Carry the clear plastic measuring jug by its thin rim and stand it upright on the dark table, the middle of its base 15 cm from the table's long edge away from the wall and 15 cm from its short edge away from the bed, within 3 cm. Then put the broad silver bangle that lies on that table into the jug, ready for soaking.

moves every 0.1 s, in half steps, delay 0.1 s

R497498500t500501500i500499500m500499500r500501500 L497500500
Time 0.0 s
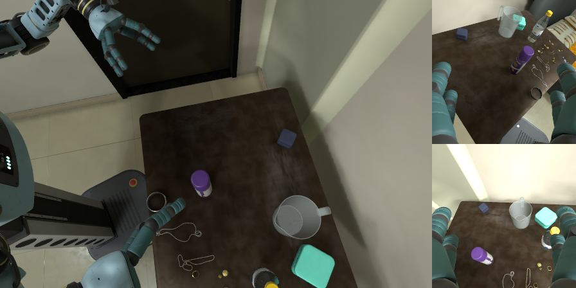C568 R489598250575554539536516408112t519434631i519566631m481566631r481434631e433634192 L447632367565553446453472416111t519566631i519434631m481434631r481566631e350649402

R504508505t500512500i500488500m500488500r500512500
R516524511497498500500
R533546520494496499500t500511500i500489500m500489500r500511500
R552566528490494500500t500511499i500490499m500490499r500510499
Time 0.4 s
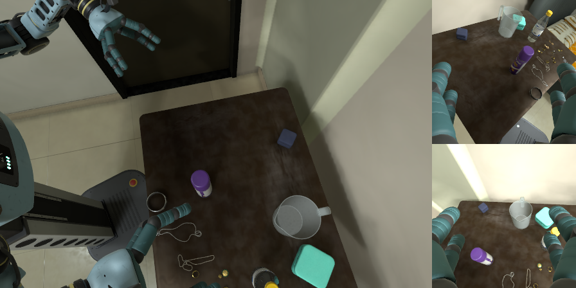C568 R491601251574554539537515408093t519446631i519555632m481555632r481445632e432635192 L447633366565553446453472416111t519566631i519434631m481434631r481566631e350649402

R565584536488494501500t500511500i500490500m500490500r500510500
R574596541486492501500t500511500i500489500m500489500r500511500
R577602544483490501500t500512500i500489500m500489500r500511500
R580604545482488499500t500512500i500489500m500489500r500511500 L497498500
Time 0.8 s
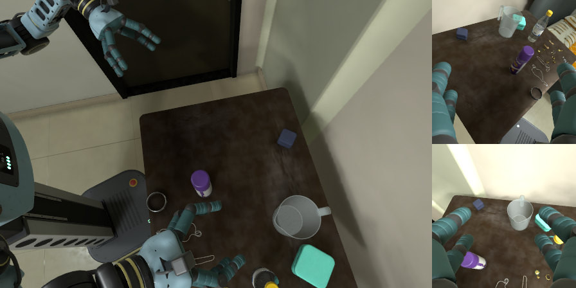C568 R503616258572558538541509409067t519459631i519543631m481543631r481457631e430636192 L447633366565553446453472416111t519566631i519434631m481434631r481566631e350649402

R580604545480488500500t500511500i500489500m500489500r500511500
R581604546480486500500t500505500i500489500m500489500r500511500
R579604548480486500500t500504500i500495500m500495500r500505500e540434500
R581606544480486500500t500501500i500499500m500499500r500501500e549456518
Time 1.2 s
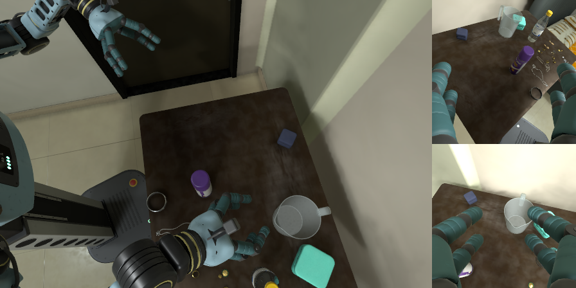C568 R515631264569562537547500412047t519469631i519532632m481532632r481468632e433631191 L447633366565553446453472416111t519566631i519434631m481434631r481566631e350649402

R580606539480488500500t500506499i500494499m500494499r500506499e553504543
R580604539480488500500t500501499i500498499m500498499r500502499e552550568
R578606543480488500500t500504499i500493499m500493499r500507499
R575608546480488500500t500498500i500501500m500501500r500499500
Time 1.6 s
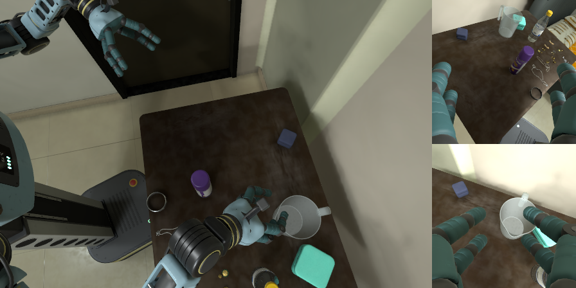C568 R531651272566568534554490416040t519473630i519528631m481528631r481472631e443632199 L447632366565553446453472416111t519566631i519434631m481434631r481566631e350649402

R570610545480488500500i500501500m500501500r500499500
R564610541482490499500
R554604534486492498500
R542594526489494499500
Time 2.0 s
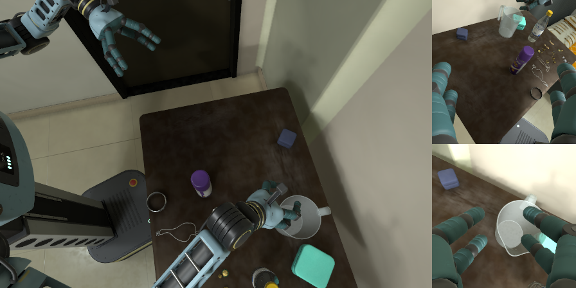C568 R541668278563571531558482421042t519471631i519529631m481529631r481471631e448639210 L447633367565553446453472416111t519566631i519434631m481434631r481566631e350649402

R528578517
R516560511
R506540505499498498500
R501520502
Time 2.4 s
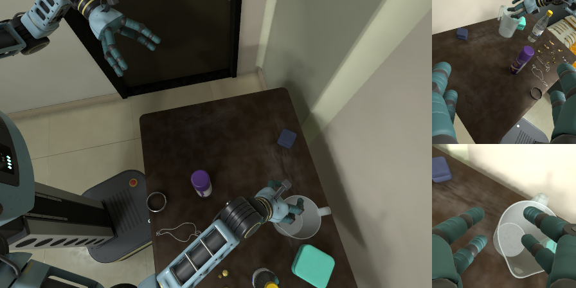C568 R546681281563572529560479423042t519471631i519529631m481529631r481471631e450644219 L447633366565553446453472416111t519566631i519434631m481434631r481566631e350649402

hold
hold
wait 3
R496496498
hold
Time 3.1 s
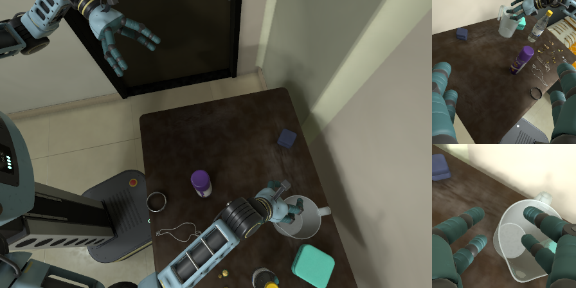C568 R546682281563572530560479423042t519471631i519529631m481529631r481471631e450644219 L447633366565553446453472416111t519566631i519434631m481434631r481566631e350649402

hold
hold
R497502500i500499500m500499500r500501500
R497516500t500504500i500496500m500496500r500504500
R498534497
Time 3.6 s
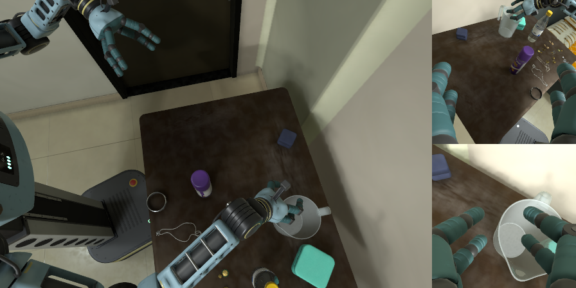C568 R546682281563572530560479423042t519471631i519529631m481529631r481471631e449644218 L447633366565553446453472416111t519566631i519434631m481434631r481566631e350649402

R498550497t500504500i500496500m500496500r500504500
R499556496t500504500i500496500m500496500r500504500
R498554497t500504500i500496500m500496500r500504500
R498548497t500504500i500496500m500496500r500504500
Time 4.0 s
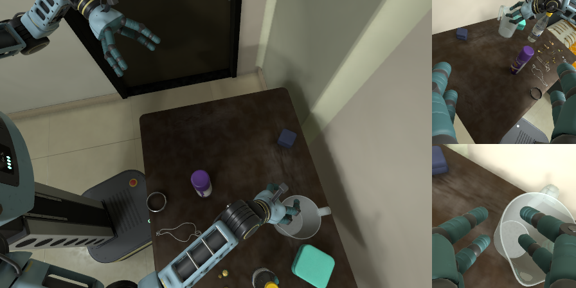C568 R546691280563572530560479423032t519476631i519524631m481524631r481476631e448646220 L447633366565553446453472416111t519566631i519434631m481434631r481566631e350649402

R497538500t500504500i500496500m500496500r500504500
R497530500t500504500i500496500m500496500r500504500
Rt500504500i500496500m500496500r500504500
Rt500504500i500496500m500496500r500504500
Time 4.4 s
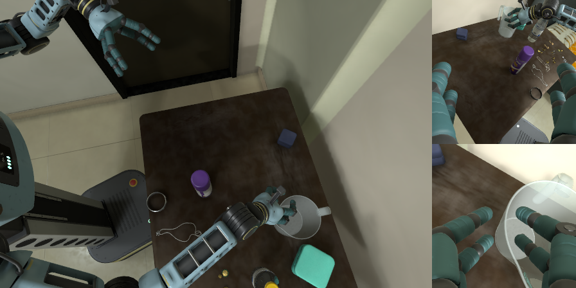C568 R546697280563572530560479423022t519481631i519520631m481520631r481480631e448648221 L447633366565553446453472416111t519566631i519434631m481434631r481566631e350649402

R497500500t500504500i500496500m500496500r500504500
Rt500504500i500496500m500496500r500504500
Rt500504500i500501500m500501500r500499500
Rt500504500
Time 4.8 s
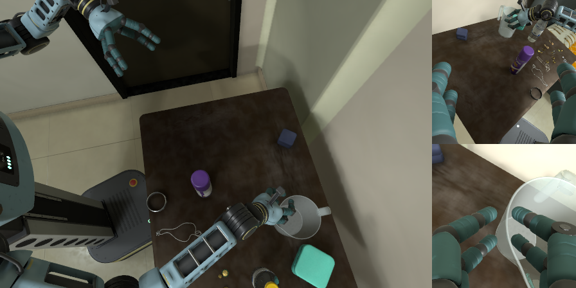C568 R546698280563572530560479423013t519486631i519515631m481515631r481485631e448648221 L447633366565553446453472416111t519566631i519434631m481434631r481566631e350649402

Rt500504500
Rt500504500
Rt500504500
Rt500504500
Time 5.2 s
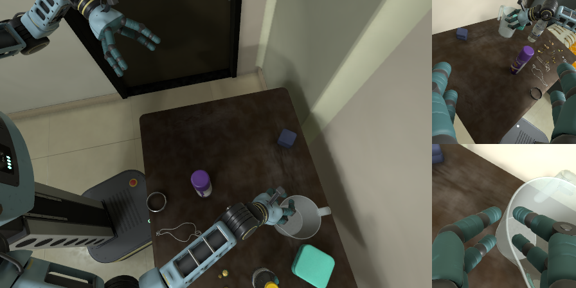C568 R546698280563572530560479423011t519491631i519518631m481518631r481482631e448648221 L447633366565553446453472416111t519566631i519434631m481434631r481566631e350649402

Rt500504500
Rt500501500i500497500m500497500r500503500
Rt500503498i500492498m500492498r500508498
Rt500501500i500496500m500496500r500504500
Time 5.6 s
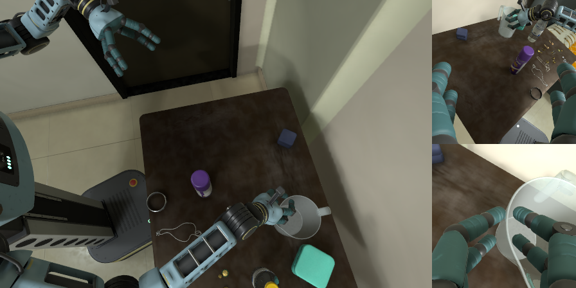C568 R546698280563572530560479423006t519494631i519516631m481516631r481484631e448648221 L447633366565553446453472416111t519566631i519434631m481434631r481566631e350649402

Rt500501501i500496501m500496501r500504501
Rt500498501i500502501m500498501r500502501
Rm500496501r500503501
Ri500502500m500495500r500505500
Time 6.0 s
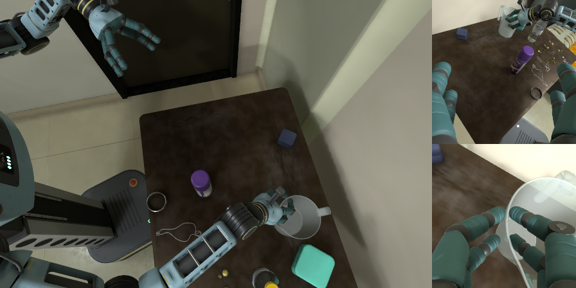C568 R546698280563572530560479423003t519495631i519514631m481512631r481488631e448648221 L447632366565553446453472416111t519566631i519434631m481434631r481566631e350649402

Rt500499500m500495500r500505500
Rm500495500r500505500
Rt500502500i500496499m500496499r500503499
Rt500506498i500490497m500491496r500508496
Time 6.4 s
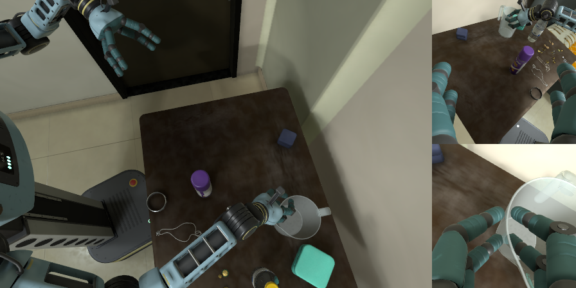C568 R546698280563572530560479423006t519493631i519515631m481509632r481492632e448648221 L447633366565553446453472416111t519566631i519434631m481434631r481566631e350649402

Rt500509496i500486494m500486492r500513493
Rt500508496i500486494m500485492r500514493
Ri500488495
Rm500487493
hold
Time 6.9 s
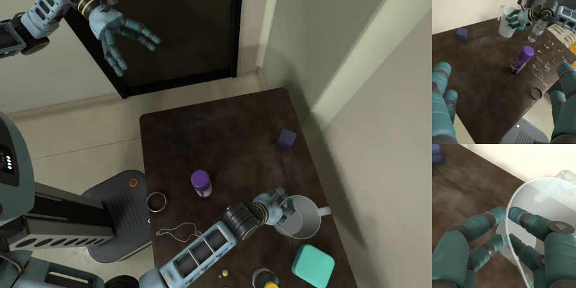C568 R546698280563572530560479423000t519496630i519511630m481507631r481493631e448648221 L447633366565553446453472416111t519566631i519434631m481434631r481566631e350649402

hold
R496482501
R492466503
R486440508500498500500e501492489
R478422517500492500500
R460414536500486500500
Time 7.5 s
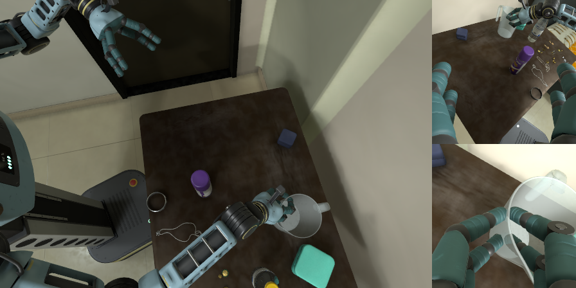C568 R545692281563572530561479423000t519497630i519512630m481507631r481493631e448647219 L447633366565553446453472416111t519566631i519434631m481434631r481566631e350649402

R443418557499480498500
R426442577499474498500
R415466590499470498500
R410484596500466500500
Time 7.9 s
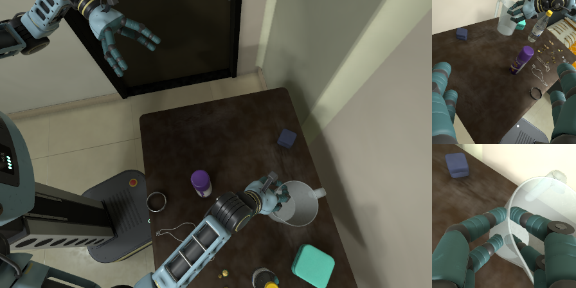C568 R536681290559572537569479431000t519497630i519512630m481507631r481493631e448645217 L447633366565553446453472416111t519566631i519434631m481434631r481566631e350649402

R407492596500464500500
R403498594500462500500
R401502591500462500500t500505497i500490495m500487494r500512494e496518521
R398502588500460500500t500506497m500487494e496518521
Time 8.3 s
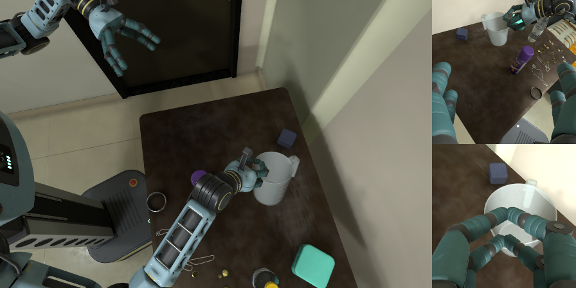C568 R521679306551572547581478446000t519498629i519509630m481506630r481495630e448647219 L447632367565553446453472416111t519566631i519434631m481434631r481566631e350649402

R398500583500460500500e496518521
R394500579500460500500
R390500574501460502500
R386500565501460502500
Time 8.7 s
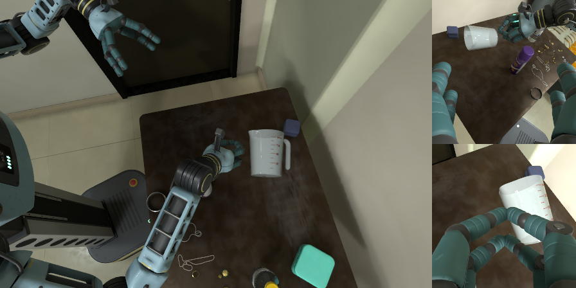C568 R504680320539572557591478465000t519498629i519509629m481506630r481495630e447649222 L447633367565553446453472416111t519566631i519434631m481434631r481566631e350649402

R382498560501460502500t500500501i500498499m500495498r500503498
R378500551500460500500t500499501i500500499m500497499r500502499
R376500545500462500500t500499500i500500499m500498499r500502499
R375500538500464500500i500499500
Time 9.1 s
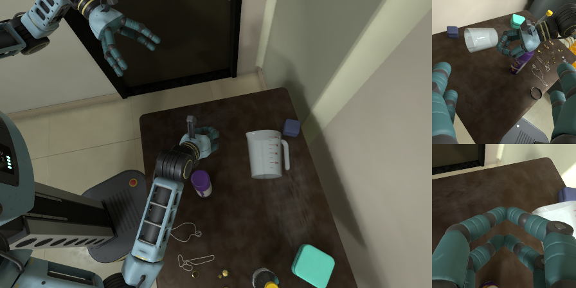C568 R485680330525572565597478486000t519497630i519511630m481506630r481493630e446651223 L447633367565553446453472416111t519566631i519434631m481434631r481566631e350649402

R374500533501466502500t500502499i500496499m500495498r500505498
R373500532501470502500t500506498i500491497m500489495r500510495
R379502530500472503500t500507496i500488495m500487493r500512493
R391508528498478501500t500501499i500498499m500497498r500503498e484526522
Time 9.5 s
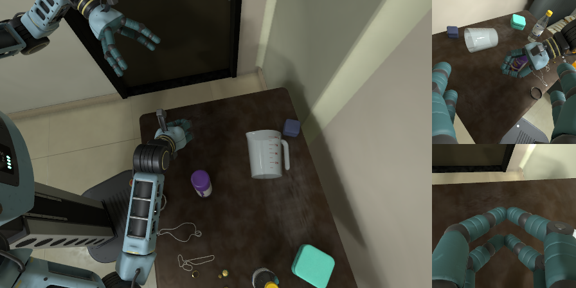C568 R466680336514572568598478502000t519497630i519510629m481506630r481494630e445653224 L447633367565553446453472416111t519566631i519434631m481434631r481566631e350649402

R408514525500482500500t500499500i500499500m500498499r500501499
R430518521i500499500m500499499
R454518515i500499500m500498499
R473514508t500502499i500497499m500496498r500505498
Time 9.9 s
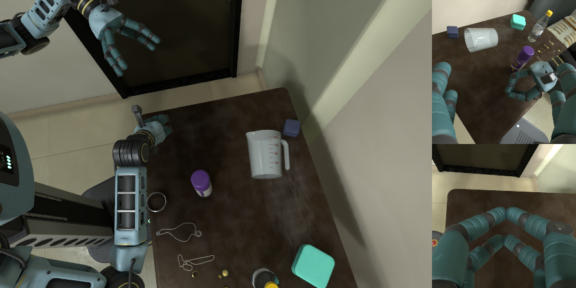C568 R449682341507572569597478513000t519496630i519510630m481507630r481493630e442657228 L447633367565553446453472416111t519566631i519434631m481434631r481566631e350649402

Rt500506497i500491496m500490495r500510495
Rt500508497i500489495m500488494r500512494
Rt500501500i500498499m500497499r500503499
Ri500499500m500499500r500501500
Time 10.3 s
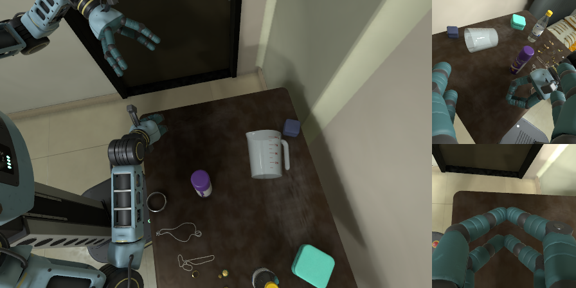C568 R447684342506572569597478514000t519497630i519510630m481507630r481493630e441658228 L447633367565553446453472416111t519566631i519434631m481434631r481566631e350649402

Ri500499500
Ri500499500
Rm500498499
R500500497
Ri500498499
Rt500501500
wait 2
R506482488501500502500t500499500i500499500m500499500r500500499 L512500496497498500500t500488500i500512500m500512500r500488500
R513462477t500491501i500506501m500508501r500492501 L527500492494496499500
R524434459501502504500t500483501i500513501m500517501r500483501 L547502489490494497500t500489500i500511500m500511500r500489500
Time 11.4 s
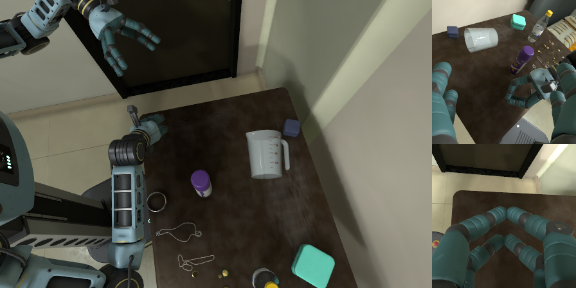C568 R448683341506572569597479514000t519496630i519510630m481507630r481492630e442657227 L448633367565553445453472416104t519560632i519439632m481439632r481561632e352650401

R533418444501504504500t500480501i500515501m500519501r500482501 L565502486485492497500t500489499i500511499m500511499r500489499
R541402431502504506500t500486500m500514500 L584506481476488495500t500489500i500511500m500511500r500489500
R546396425505504506500 L598506480471482495500t500489500i500511500m500511500r500489500
R550394417504506509500i500502500 L606508477465480494500t500488500i500512500m500512500r500488500
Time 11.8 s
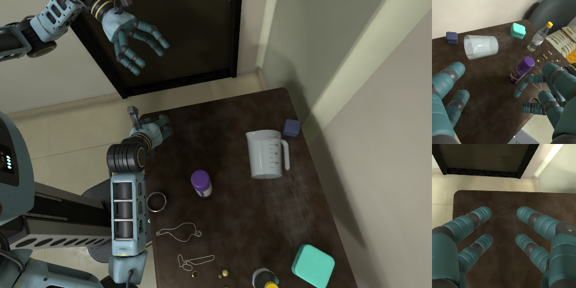C568 R453669332506571570598481511033t519476631i519524631m481525631r481475631e446649218 L459633364568546444456464417077t519546631i519452631m481452631r481548631e360652397

R552396413504506509500m500501500e504432424 L610508476461476492500t500488500i500511500m500511500r500489500
R552400407504506509500m500499500r500501500 L609508477460476490500t500488500i500511500m500511500r500489500
R553406404504506509500m500499500r500501500 L606508477458474492500t500488500i500512500m500512500r500488500e559522435
R556410402506506511500 L604508478458474492500t500489500i500512500m500512500r500488500e557518433
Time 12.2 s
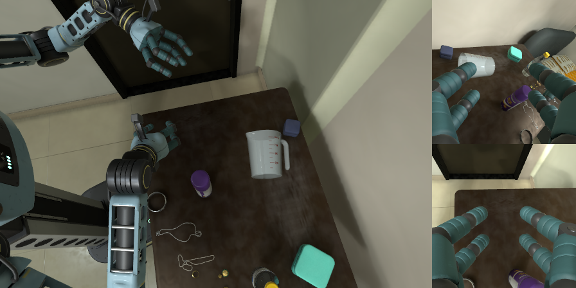C568 R462652318504570572599486508035t519474631i519525631m481526631r481474631e446637205 L478634361576532444464448422050t519532631i519465631m481465631r481535631e370655389

R558414398506506511500 L604508478458474492500t500495500i500511500m500511500r500489500e558514431
R560420394506508511500 L604508478458474492500t500496500i500506500m500506500r500494500e559506432
R560424391504508509500e452410431 L605508480460474493500i500502499m500502499r500498499e562498430
R560426391504506509500e457470457 L605508480460476493500t500494499i500506498m500506498r500494498
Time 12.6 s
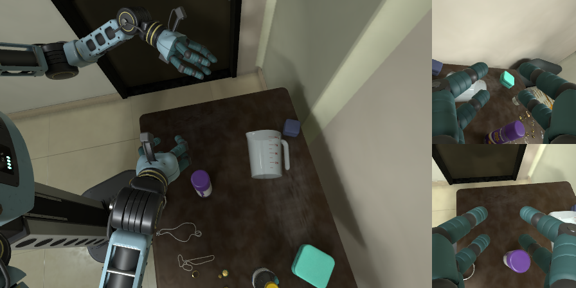C568 R472639301503568574600492503035t519474631i519525631m481526631r481475631e439620191 L496635357585516449472432432031t519523631i519476631m481476631r481524631e379656378

R559432389506506508500e468526484 L605508480462476494500t500499500i500501500m500501500r500499500
R559440387506506508500 L600508479467478493500t500497499i500506499m500506499r500494499
R559448387503506508500 L591506481471480495500t500502500i500500501m500500501r500500501
R554456396502504506500 L578506483476484495500
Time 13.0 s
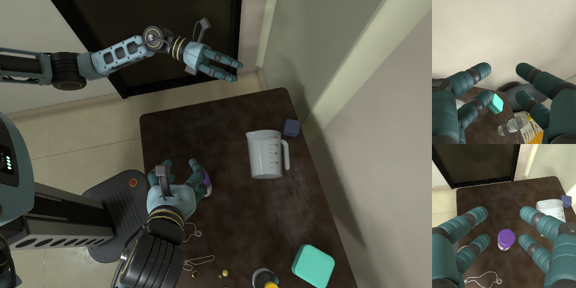C568 R482628283503565576600497500035t519474631i519525631m481526631r481475631e434625189 L513637354590503457477420445024t519520631i519479630m481479630r481521630e390652367

R546464412502504506500 L564504489482488496500
R535474433 L548504491488492497500i500499500m500499500r500501500
R524480452 L535502493492494499500
R513488470
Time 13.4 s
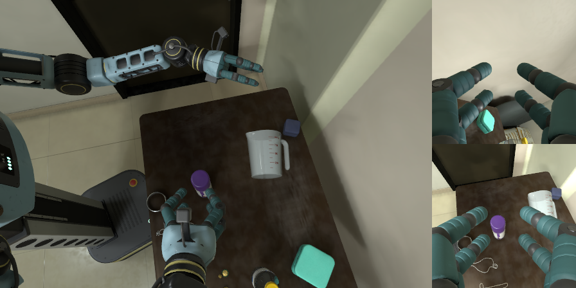C568 R490622268502564577600500498035t519474631i519525631m481526631r481475631e434626189 L524637352593497463478415452027t519522631i519479631m481479631r481521631e398644361

L507498500
hold
hold
hold
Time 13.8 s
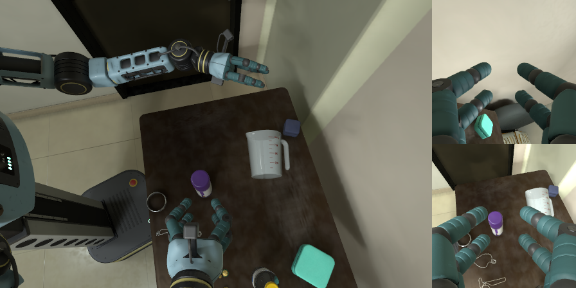C568 R491621266502564577600500497035t519474631i519525631m481526631r481475631e434626189 L526637351593496464479415453027t519522631i519478631m481478631r481522631e399643360

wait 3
R494498502 L491496502
R494498505
L491496502
hold
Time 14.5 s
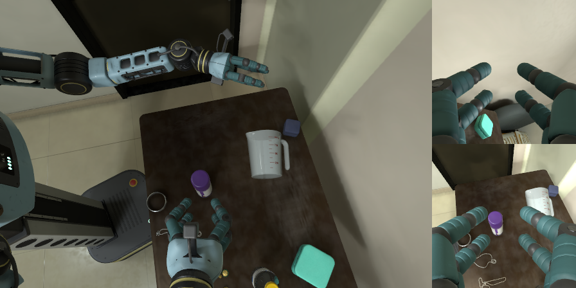C568 R491621266502564577600500497035t519474631i519525631m481526631r481475631e434626189 L526637351593497464479415453027t519522631i519478631m481478631r481522631e398643361

hold
hold
R497502500 L494500499
R497508500e500506500 L496508501e502508496
R496520501e502516499 L496518501e502520496
